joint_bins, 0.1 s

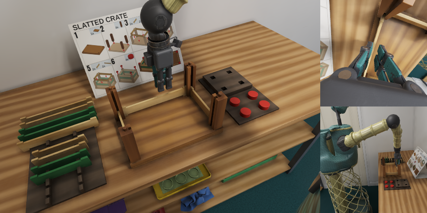R joints 117 28 35 112 101 45 -7, 672 -148 916, 1 0 -100, -97 26 -1, 16. Torso joints 754. Base. Camera 213 162 1361, 60 -37 -71, -60 -79 -9

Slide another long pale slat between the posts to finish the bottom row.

135 131 131 130 134 134 124 37 128 128 128 128
